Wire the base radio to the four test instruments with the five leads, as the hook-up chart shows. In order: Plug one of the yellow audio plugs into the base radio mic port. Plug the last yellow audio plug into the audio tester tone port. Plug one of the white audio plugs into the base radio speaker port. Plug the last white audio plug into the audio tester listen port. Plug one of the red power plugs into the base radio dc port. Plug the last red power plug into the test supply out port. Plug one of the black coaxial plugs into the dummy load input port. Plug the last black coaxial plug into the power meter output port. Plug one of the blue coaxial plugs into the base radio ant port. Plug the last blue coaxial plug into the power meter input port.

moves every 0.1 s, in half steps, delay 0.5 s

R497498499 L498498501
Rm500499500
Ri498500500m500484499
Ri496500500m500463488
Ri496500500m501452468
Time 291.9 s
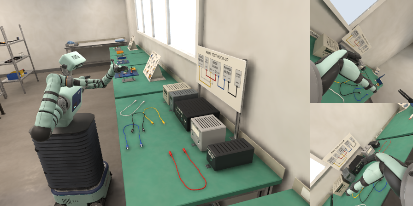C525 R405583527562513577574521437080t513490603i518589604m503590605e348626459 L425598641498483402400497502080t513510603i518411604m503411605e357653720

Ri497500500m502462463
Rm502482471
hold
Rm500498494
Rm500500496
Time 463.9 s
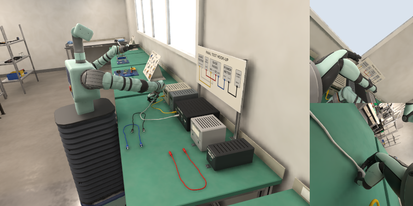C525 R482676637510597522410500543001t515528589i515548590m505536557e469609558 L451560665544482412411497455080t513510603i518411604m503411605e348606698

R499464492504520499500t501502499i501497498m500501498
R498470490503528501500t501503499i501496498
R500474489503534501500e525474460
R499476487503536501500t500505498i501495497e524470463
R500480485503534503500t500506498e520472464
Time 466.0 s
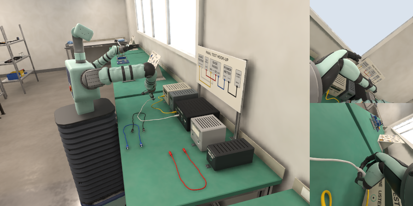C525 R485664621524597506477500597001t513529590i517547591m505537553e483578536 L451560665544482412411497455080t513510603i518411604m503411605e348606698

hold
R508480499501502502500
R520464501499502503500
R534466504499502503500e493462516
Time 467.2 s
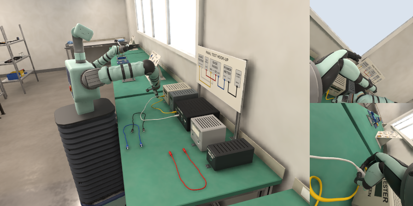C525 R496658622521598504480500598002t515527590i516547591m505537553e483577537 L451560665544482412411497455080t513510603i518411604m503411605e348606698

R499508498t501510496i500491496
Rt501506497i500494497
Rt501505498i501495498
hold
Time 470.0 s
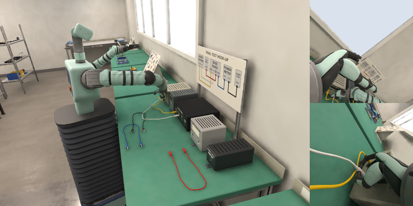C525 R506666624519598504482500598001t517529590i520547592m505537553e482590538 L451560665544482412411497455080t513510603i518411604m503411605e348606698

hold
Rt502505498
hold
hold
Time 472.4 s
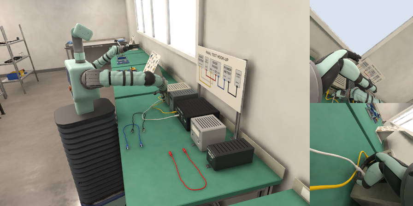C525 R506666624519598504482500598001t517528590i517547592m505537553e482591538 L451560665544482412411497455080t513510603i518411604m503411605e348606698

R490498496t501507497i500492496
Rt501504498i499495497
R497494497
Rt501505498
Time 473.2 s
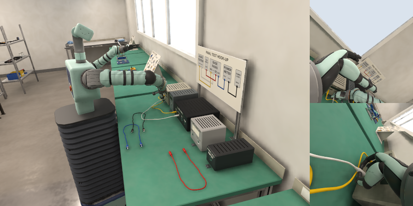C525 R505666623519598504482500598001t514528590i516547592m505537553e483589537 L451560665544482412411497455080t513510603i518411604m503411605e348606698

R495500504
R499500503
R502498499
R502498499
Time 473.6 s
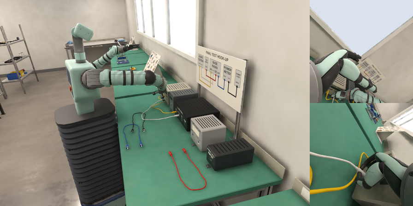C525 R505666623519598504482500598002t515528590i515547592m505537553e483589537 L451560665544482412411497455080t513510603i518411604m503411605e348606698

R504498499
R504496499
R502496499
R502496499
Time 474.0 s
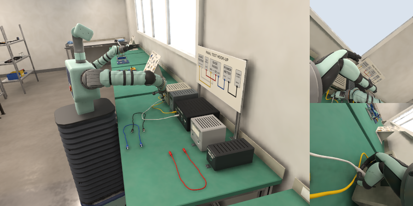C525 R505667624519598503482500598002t515528590i515547592m505537553e482590538 L451560665544482412411497455080t513510603i518411604m503411605e348606698

R504496499
R506496498
R508496499t500507497i501493496
Rt500508497
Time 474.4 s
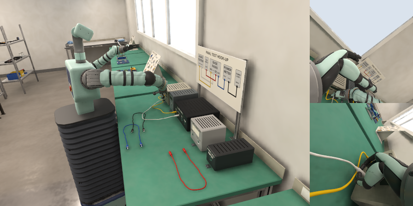C525 R506667624519598503482500598002t515528590i515547592m505537553e482591538 L451560665544482412411497455080t513510603i518411604m503411605e348606698

Rt500509496i502491495
Rt499510496i502490494
Rt499511495i502489493
hold
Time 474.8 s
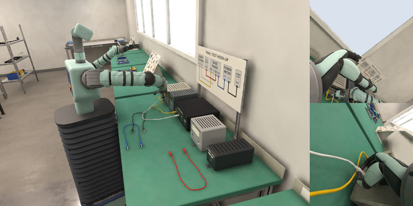C525 R506667625519598504482500598002t516528590i515547592m505537553e482592539 L450560665544482412411497455080t513510603i518411604m503411605e348606698

hold
Ri500490494
R499498496
R487498494e502488499
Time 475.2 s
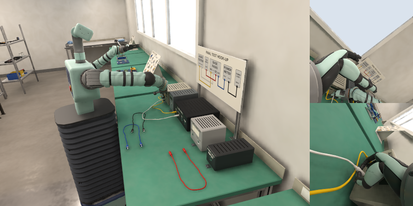C525 R506667625519598503482500598001t516528590i517547592m505537553e482592539 L451560665544482412411497455080t513510603i518411604m503411605e348606698

R471496492e504474500
R447498497501498497500e502458510
R427500505502496495500e494440535
R415504519500496494500t502512495e485448555
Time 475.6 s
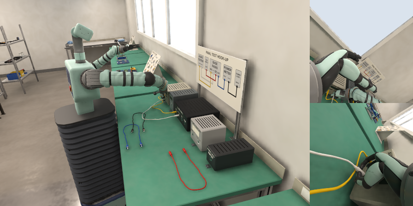C525 R506667625519598504482500598001t515529590i515547592m505537553e482592539 L451560665544482412411497455080t513510603i518411604m503411605e348606698

R417510529500496496500e488494539
R433522526e493534520
R459530516500498500500t501510496i502490494e494542511
R481528505t501506497i501493496e495534509
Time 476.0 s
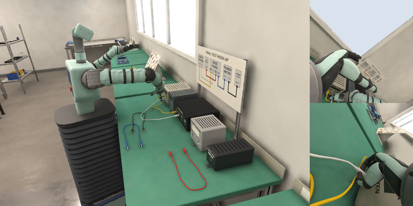C525 R496667625521598505481499598001t514529590i515547592m505537553e482581542 L451560665544482412411497455080t513510603i518411604m503411605e348606698

R491520499502498499500t501504499i501496498
R497510497t500501499i500499499
Rt500499500i500501500
Rt500499500i500501500
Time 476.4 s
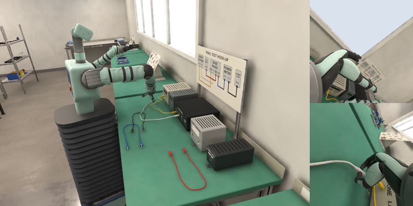C525 R483672631523597505479500598001t514529590i515547592m505537553e480585548 L451560666544482412411497455080t513510603i518411604m503411605e348606698

Rt501498500i500502500
Rt501498500i500503500
Rt500494500i499509500m500500502
Rt499490501i498513500m500500505
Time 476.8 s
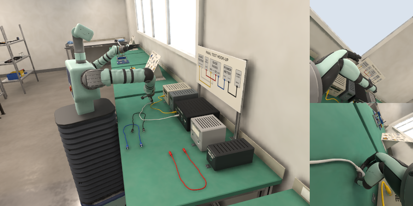C525 R482675631524597506478500597002t514528590i515548592m505537553e480588548 L451560665544482412411497455080t513510603i518411604m503411605e348606698

Ri498513500
Rt500497500i499510500m500500505
Ri499505500m500500505
Rt500503499i500498499m500499504
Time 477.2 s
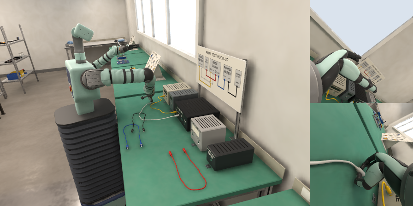C525 R482676631524597506478500597006t514525590i515551591m505537553e480588548 L451560665544482412411497455080t513510603i518411604m503411605e348606698

Rt501505499i501493499m500499501
Rt500505499m500500497
R499490496t501504499i501494499m500500497
R499468496t500504499i501495499m500500497
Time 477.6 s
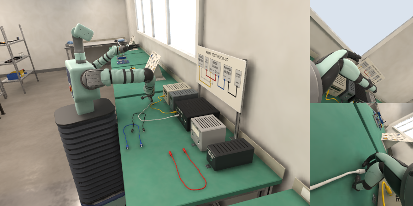C525 R482676631524597506478500597019t514518591i514564591m505537559e480588548 L451560665544482412411497455080t513510603i518411604m503411605e348606698

R499444496t500497501i500500501m500500503
R499424492504500500500i499503502m500500504
R497416488507500502500
R497428486512500502500
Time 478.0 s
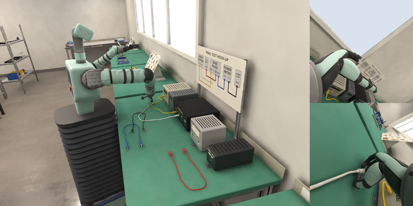C525 R482675631524597506478500597011t514523590i514557590m505537559e480588548 L451560665544482412411497455080t513510603i518411604m503411605e348606698

R497450488512500502500i500501500
R499472492507500502500
R500486496
hold
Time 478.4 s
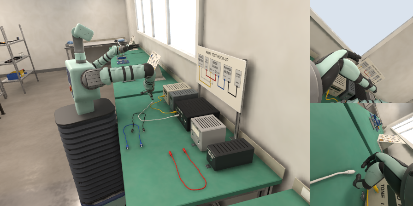C525 R482660630524597509478497597013t514521590i514558592m505536562e482577543 L451560665544482412410497456080t513510603i518411604m503411605e348606698

hold
hold
hold
hold
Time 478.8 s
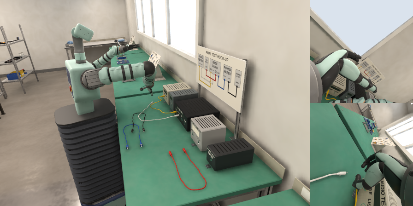C525 R482653629523596514478491597015t514520590i514558592m505537562e483575538 L451560665544482412411497455080t513510603i518411604m503411605e348606698

Li499500500m500507500
Li497500500m500525495
Li496500500m501545478
Li496500500m502545461
Lm501528463
Lm500510478
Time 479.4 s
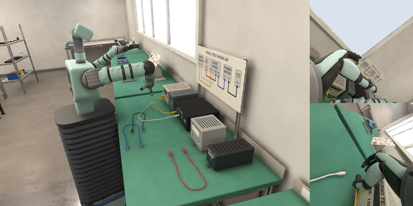C525 R482653629523596514478491597015t514520590i514559592m505537562e483575538 L451560665544482412411497455080t513510603i518411604m503411605e348606698

Lm501502494
Lm500501497
L500498496t500497501i500503501
L503504497t500492501i500508498
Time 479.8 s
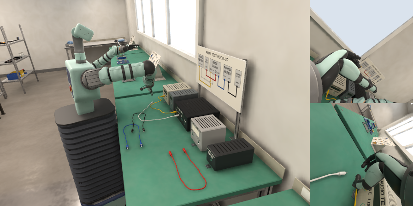C525 R482653629523596514478491597015t514520590i514559592m505537562e483575538 L451560665544482412411497455063t513510603i514412604m504459578e348606698

L506508498t500489497i500512493m500500499
L504506499t500489493i500512489
Lt500489488i500510488
Lt500490488i500510492
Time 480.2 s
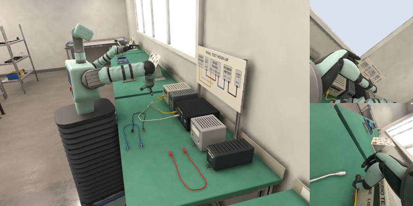C525 R482653629523596514478491597015t514520590i514559592m505537562e483575538 L451560665544482412411497455059t513510603i513413604m505464563e348606698

Lt501488492i501510496
Lt501489496i501510499
Lt501490499i501505500
L499494496t500496500i500504500
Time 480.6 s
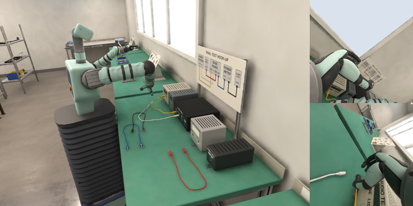C525 R482653629523596514478491597015t514520590i514559592m505537562e483575538 L452562666544482412410497455037t513496598i513429595m505464563e349608698

L498494494t500499500
Li500501500
Lt500499500
L499496496t500498499i501504499
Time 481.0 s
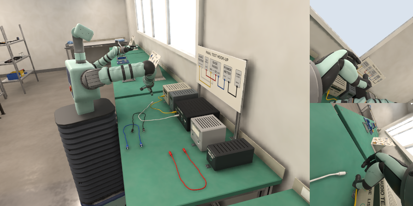C525 R482653629523596514478491597015t514520590i514559592m505537562e483575538 L452562666544482412411497455019t514483591i514440592m505464563e349608698

Lt500499500i500500501
Lt500499500i500499500
L505502502506498498500
L518510512517494495500i500499500
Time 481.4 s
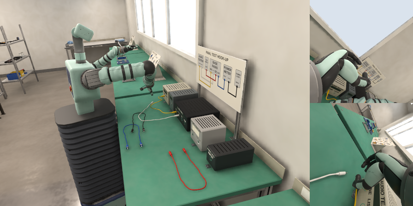C525 R482653629523596514478491597015t514520590i514559592m505537562e483575538 L452561665544482412411497455016t514482591i514441591m505464563e349607698

L531522524531490492500
L544536536543488489500e538516493
L557550542556488489500e548516492
L569566544568488488500e559518487
L579586542578490491500e569520484
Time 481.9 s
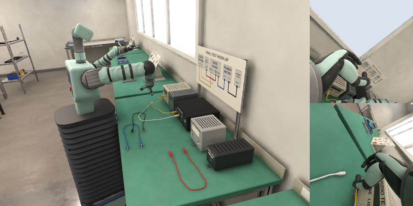C525 R482653629523596514478491597015t514520590i514559592m505537562e483575538 L453562666545485412411500454015t514480591i514441591m505464563e350608697

L583602536586494494500e575516479
L586616526594502497500
L583626514599512500500
R497498497 L578632501600524503500
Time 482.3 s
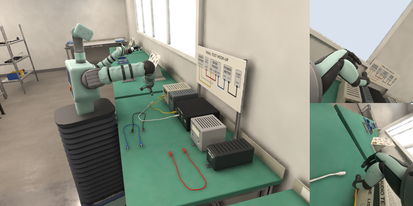C525 R482653629523596514478491597015t514520590i514559592m505537562e483575538 L464573675552512416416525452015t514480591i514441592m505464563e361613695

L567628489598534504500
L554620479595542506500
L543608472588548504500
L531592470579550503500
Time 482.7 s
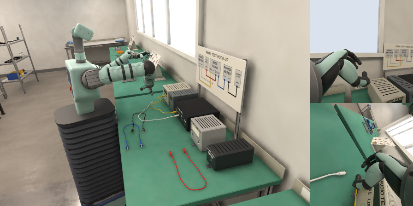C525 R482653629523596514478491597015t514520590i514559592m505537562e483575538 L483599684554559440418553479015t514480591i514441592m505464562e378616689

L522574470566550504500
L514556471553546505500e551488460
L506540476540536503500
L502526484527526502500
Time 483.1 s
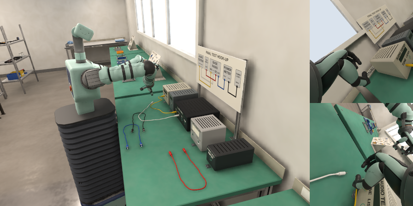C525 R482653629523596514478491597015t514520590i514559592m505537562e483575538 L497628682541589481421546541015t514480591i514441592m505464562e395614681

L501512491513514501500
hold
hold
hold
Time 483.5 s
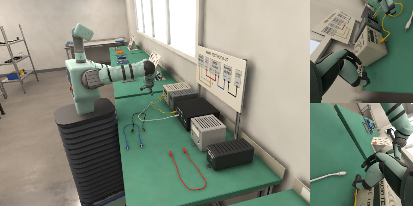C525 R482653629523596514478491597015t514520590i514559592m505537562e483575538 L502644677538592509443516581015t514480591i514441592m505464562e404612674

hold
hold
L496496500
hold
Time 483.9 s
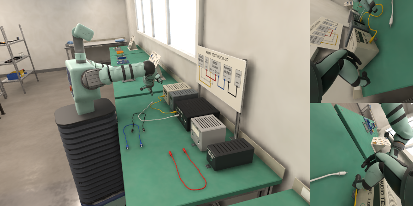C525 R482653629523596514478491597015t514520590i514559592m505537562e483575538 L502647676538591513451508587015t514480591i514441592m505464562e406612672

hold
R495504498499490498500
R490516502497480499500e480454557
R489522504496474500500e444404615
R500514500494474496500e423406632 Le505496496
R506508498493474494500
R499516498492468497500
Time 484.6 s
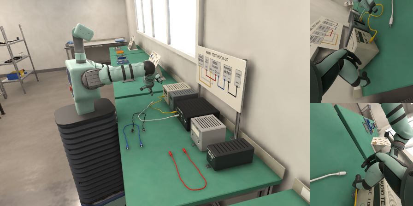C525 R482654629523596514477491597015t514520590i514559592m505537562e483574539 L502647676538591513451508587015t514480591i514441592m505464562e406612672

R497522499492464497500e472522550
R497524499495464498500e491534525
R497524497497464499500e501540513
R497524497498464501500e505546507
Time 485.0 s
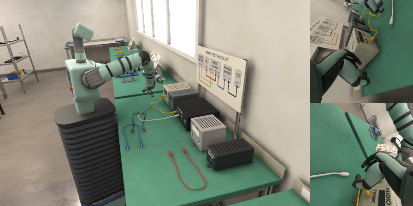C525 R482658630522596516459495591015t514520590i514559592m505537562e471558561 L502647677538591513451508587015t514480591i514441592m505464562e406612672

R496522500498466501500e504550509
R496522500500466500500e500552511
R497526499500470500500e501554504
R499530498500482500500e506554498
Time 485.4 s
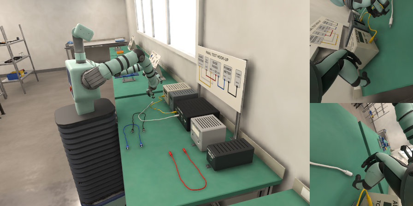C525 R481663631519597517436499577015t514520590i514559592m505537562e468564568 L502647676538591513451508587015t514480591i514441592m505464562e406612672

R497532497500492500500e505548496
R499526498e502538495
R497516499
R497506497
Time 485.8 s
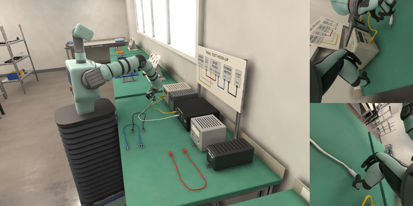C525 R481669631514597520418500557015t514520590i514559592m505537562e468574569 L502647677538591513451508587015t514480591i514441592m505464562e406612672

hold
hold
Rt501505500i501496501
hold
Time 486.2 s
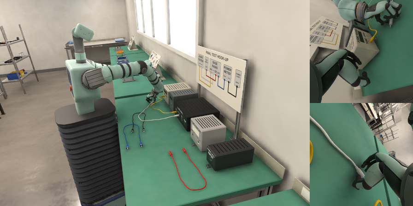C525 R481676631512597521414500552015t514520590i514558591m505537562e469582568 L502647677538591513451508587015t514480591i514441592m505464562e406612672

Ri500496501
Ri500496501
Rt500502500i500496501
Ri500496501
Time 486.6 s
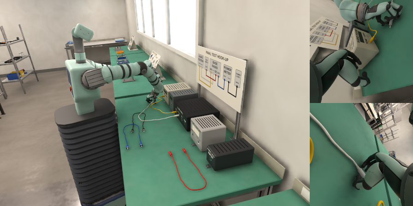C525 R481676631512597521414500552014t514520590i514558591m505537562e469582568 L502647677538591513451508587015t514480591i514441592m505464562e406612672

Rt500502500i500496501
Rt500503500i500496501
Ri500496501
Rt500498501i500501501
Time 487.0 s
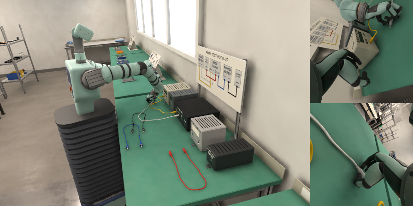C525 R480676631512597521414500552007t515525590i515553591m505537562e469582568 L502647677538591513451508587015t514480591i514441592m505464562e406612672

Rt500502499i500498499m500500499
Rt501506497i501494497m500500497
Rt501509496i501491496
Rm500500497
